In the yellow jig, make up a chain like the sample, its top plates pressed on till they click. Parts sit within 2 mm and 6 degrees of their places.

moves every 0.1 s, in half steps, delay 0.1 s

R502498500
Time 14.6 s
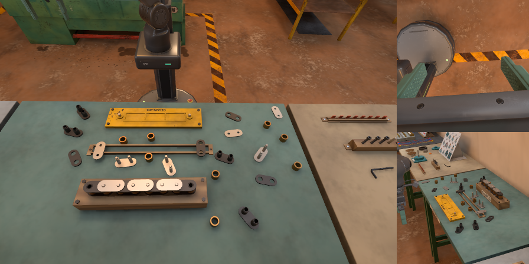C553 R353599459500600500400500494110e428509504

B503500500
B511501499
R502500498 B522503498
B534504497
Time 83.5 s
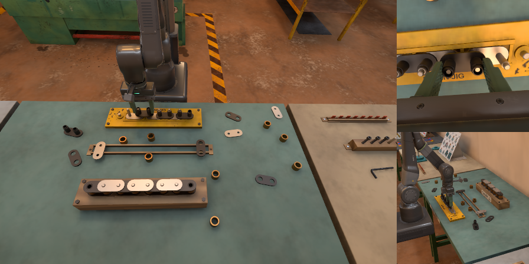C553 R452647378500600500400500497057e462508424

R500514502
hold
R500502500
hold
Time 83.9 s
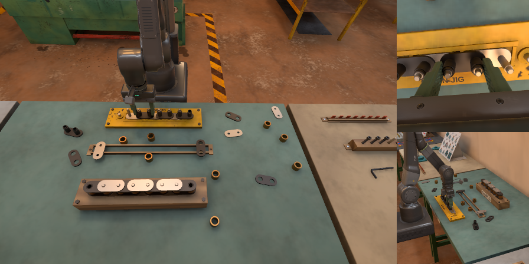C553 R452649378500600500400500497057e463508420

hold
R500500500500500500510
R500500500500500500508
hold
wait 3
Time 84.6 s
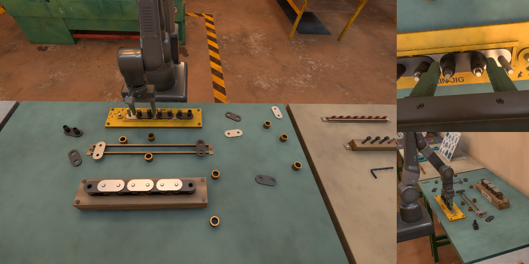C553 R452649378500600500400500497067e463508419

R502492500
R502476500
R496452499
R488430498500498500500
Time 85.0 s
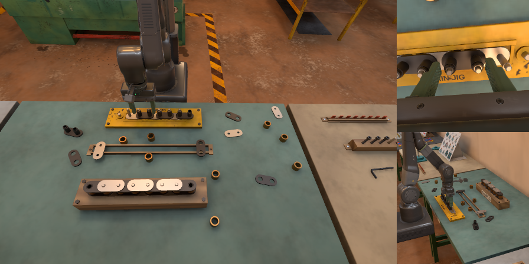C553 R452646378500600500400500497065e462508423

R467436491500496500500
R432464479500494500500
R408490467502492500504
R400502464502490500500
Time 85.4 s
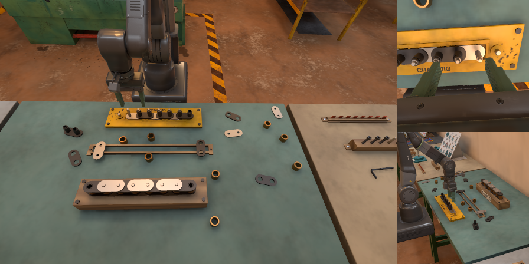C553 R442635375501600500400500493065e460506435

R400504464500490502500
R400504466500490502500
R398504465500490502500
R398506465500490502500
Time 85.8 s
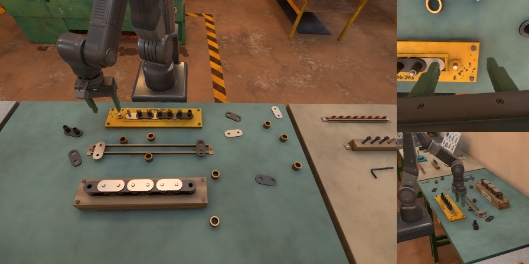C553 R420635367501600500401501486069e454508422

R400506468500490502500
R400506466500490502500
R404510466500492502500
R412516470502492502500
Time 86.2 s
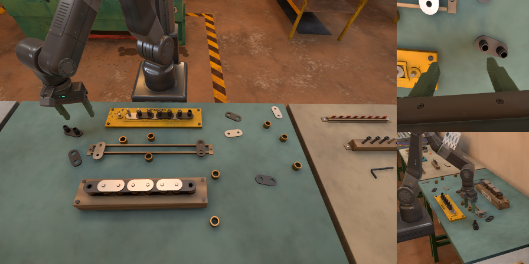C553 R399636360501600500402501478069e444512410

R432524479500494502500
R465532488500496502500
R490526496
R500512500
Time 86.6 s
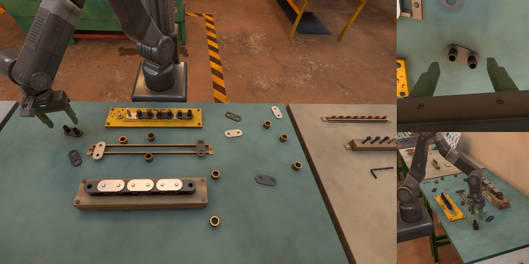C553 R387642356500600500403501474069e434517401

hold
hold
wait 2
R502500502500506500500
R501500504500512500500
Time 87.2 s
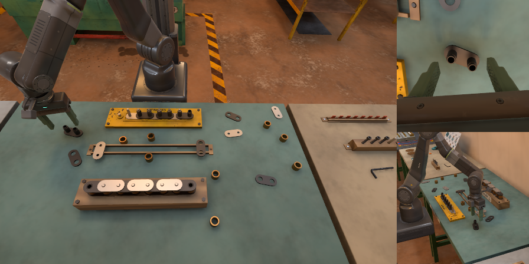C553 R387643356500600500403500475069e434518400

R501498506500520500500
R501498506500528500500
R501498506500534500500
R501498508500536500500
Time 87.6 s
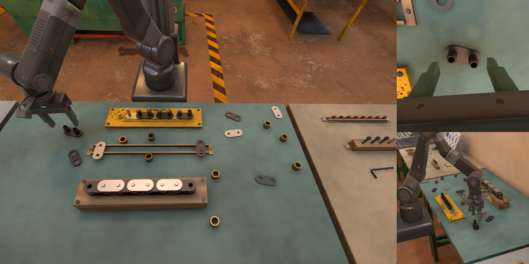C553 R386643357500600500400500492069e434517400

R501498508500536500500
R501498506500532500500
R503500505500524500500
R503500505500516502500
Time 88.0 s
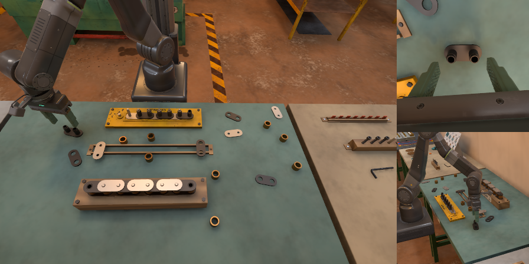C553 R386643358500600500402500518069e434517401

R502498502
R502498502500502500500
hold
hold
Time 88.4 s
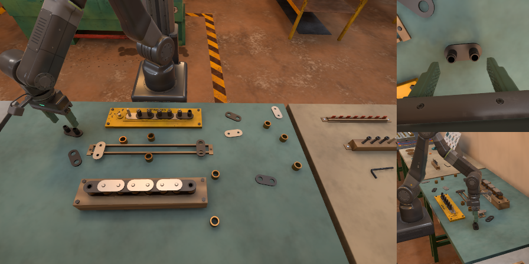C553 R386643358500600500403500523069e434517401

hold
hold
hold
R502498502
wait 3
R502512500
R502526500
R502538502
R502540502
